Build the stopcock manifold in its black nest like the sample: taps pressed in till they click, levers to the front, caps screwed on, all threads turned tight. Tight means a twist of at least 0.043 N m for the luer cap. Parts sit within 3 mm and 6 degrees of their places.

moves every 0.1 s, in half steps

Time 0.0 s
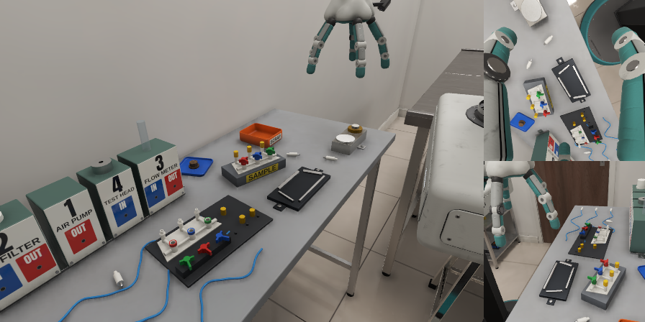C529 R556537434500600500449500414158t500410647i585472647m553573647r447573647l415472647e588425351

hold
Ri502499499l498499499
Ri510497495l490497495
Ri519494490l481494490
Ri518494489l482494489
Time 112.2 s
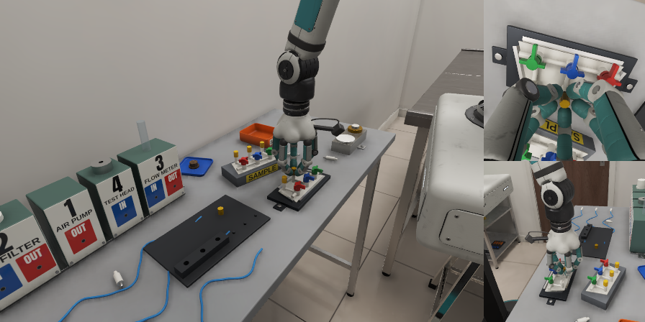C529 R527598417500600500402500481018t500483646i517495647m510514647r490514647l484495646e556443384

R502500499500502500500t500502500i497501499m498498500r501498500l502501500
R502500499500504500500t500504500i495502499m497496500r503496500l504501500
R502498499500506500500t500504500i495501500m497496500l504501500
R502498499500508500500t500504500i496501500m497496500r503496500l505502500
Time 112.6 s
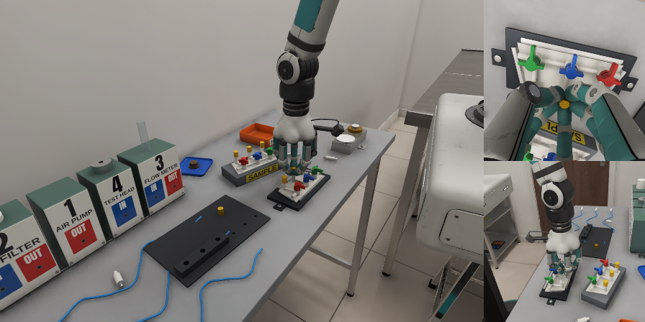C529 R527598417500600500401500484011t500486647i513496647m508511647r492511647l487496647e556443384

R502498499500510500500t500499500i501500500m500499500r503495500l505502500
R502500499500520500500t500501500i498501499m498498499r501498499l502501499
R502500499500552500500t500505498i493502496m495494496r504494496l506502496
R502500499500584500500t500508496i488504494m493491494r505492494l509503494
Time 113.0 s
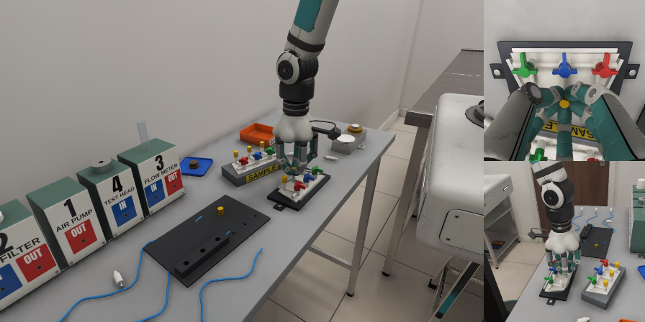C529 R527598417501600500401501513009t500487647i513496647m508510647r493510647l488496647e556443384

R502500499500598500500r505492494
R502500499500602500500t500507496i489504494m493491494r506491494l510503494
R502498499502604499500t500508495i488504493m493490493r507490493l511503493
R502498499502606499500m492490493l512503493
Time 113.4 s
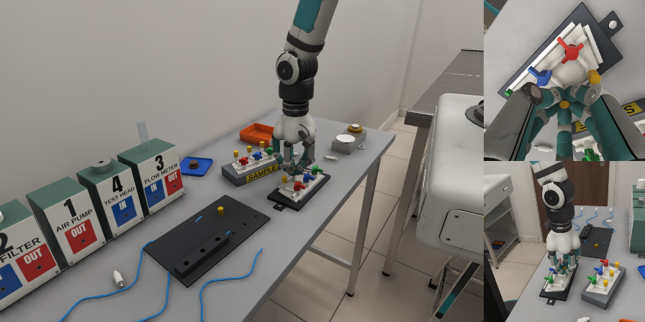C529 R527598417501600500438501579008t500487646i512496647m507510647r494510647l489496646e555443384

R502500499501606502500
R502500499501606502500
R502498499500606500500
R500500500500608500500
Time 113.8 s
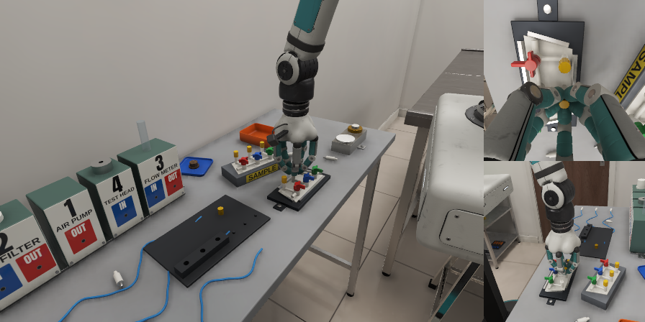C529 R527598417501600500514500599008t500487646i512496646m507510647r493510647l489496646e555443384

R502500499500608500500
R502500499501606502500
R502500499501606502500
R502500499500608500500
